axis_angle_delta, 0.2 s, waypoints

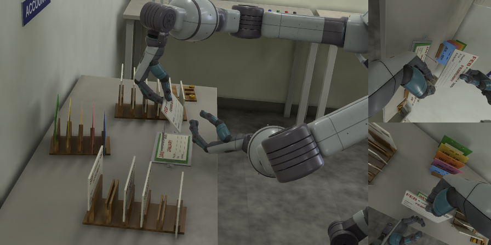R 790 4 207, -59 1 -80, 81 0 -59, 0, tips 21 49 153, 28 67 155, 10 67 154. L 673 -32 124, 66 -60 46, -60 -5 80, 22, tips 21 -36 153, 30 -79 155, 6 -80 154. Base. Camera 710 1671 907, 1 -91 -42, -100 -5 8

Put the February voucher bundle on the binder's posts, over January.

right position: 0.4 -4.5 -0.1; rotation: -0.01 1.00 0.00 6.4; thumb: 0.4 3.7 -1.8; index: 0.0 -2.2 -1.0; middle: -0.2 -1.6 -0.8
left position: 1.8 -1.1 0.2; rotation: -0.10 0.60 0.80 0.3; gripper: 2.3; thumb: 0.0 0.0 0.0; index: 0.0 -0.1 0.0; middle: 0.0 -0.1 0.0
base: 0.0 0.0 0.0
